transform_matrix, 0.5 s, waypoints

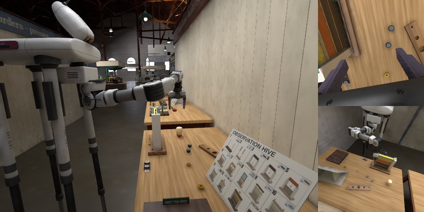R 728 219 328, 0 18 -98, 100 2 0, 90. Base. Camera 565 -911 560, 3 98 -19, 100 -4 -3
matrix: -0.017 1.000 0.002 0.728 0.984 0.016 0.178 0.219 0.178 0.005 -0.984 0.328; gripper: 0.090
base: 0.000 0.000 0.000

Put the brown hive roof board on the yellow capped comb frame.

matrix: -0.016 1.000 0.004 0.728 0.984 0.015 0.177 0.219 0.177 0.007 -0.984 0.328
base: 0.027 -0.001 0.000
